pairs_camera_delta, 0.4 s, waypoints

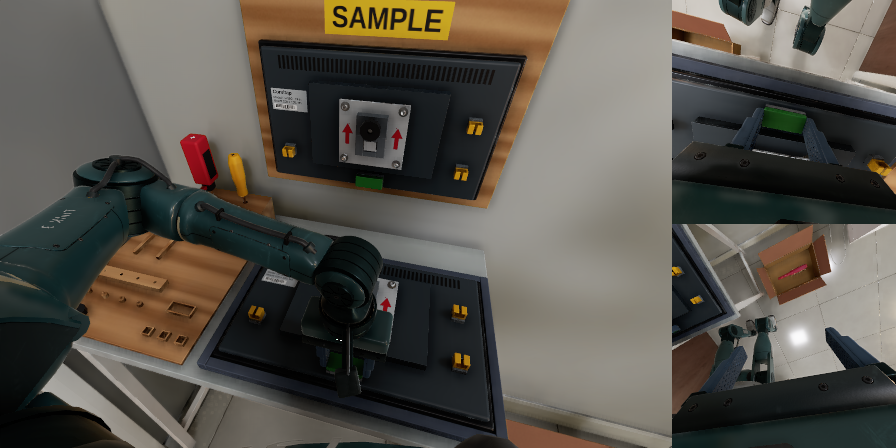R 409 137 167, 0 75 66, 91 27 -31, 110. L 15 209 480, 0 75 66, -97 -16 19, 55. Base. Head 24 41. Camera 530, 0 -75 -66

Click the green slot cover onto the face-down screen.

R: position x=+0 y=-1 z=+1 rotation rx=+0.2 ry=-0.2 rz=+0.2 | L: position x=+0 y=+14 z=+12 rotation rx=-0.1 ry=-0.6 rz=+0.2 grip=-9 | base forward=+0 left=+0 turn_left=+0.0
